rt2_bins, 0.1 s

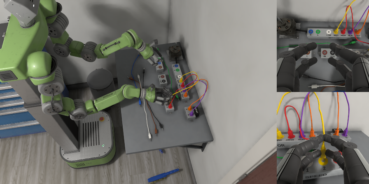R 665 -169 80, 96 -16 -24, -15 -98 9, 0, tips 18 -4 147, 18 7 147, -18 11 145, -18 -11 145. L 633 36 195, 62 0 -79, -1 -100 0, 25, tips 18 20 147, 18 -20 146, -18 -20 146, -18 20 147. Base. Camera 440 -899 1246, 3 56 -82, 99 -14 -6

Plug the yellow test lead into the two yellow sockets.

0 126 128 128 128 128 128 255 128 128 128 128 128 128 128 128 128 128 128 128 128 128 128 128 128 128 206 128 128 128 128 128 128 128 128 128 128 128 128 128 128 128
